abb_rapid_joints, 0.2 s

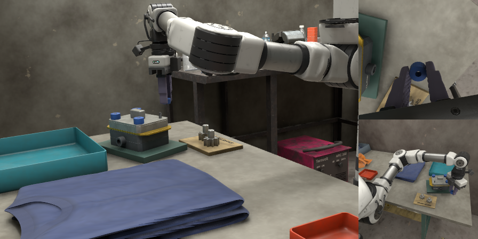R joints -28 99 77 106 77 100 -58, 664 -210 107, 0 -1 -100, -38 -93 0, 24. Torso joints 583. Base. Camera 696 1056 328, -5 -97 -22, -100 6 -6
MoveAbsJ [-27.6,99.4,76.8,105.7,77.3,99.6,-58.1], vmax, fine, tool0;
g_MoveTo 23.6;
Set_torso [583.2];
Set_base [0.0,0.0,0.0];

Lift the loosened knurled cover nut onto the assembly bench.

MoveAbsJ [-27.2,96.1,78.5,106.9,80.8,98.8,-37.9], vmax, fine, tool0;
g_MoveTo 0.4;
Set_base [-0.1,0.2,0.0];
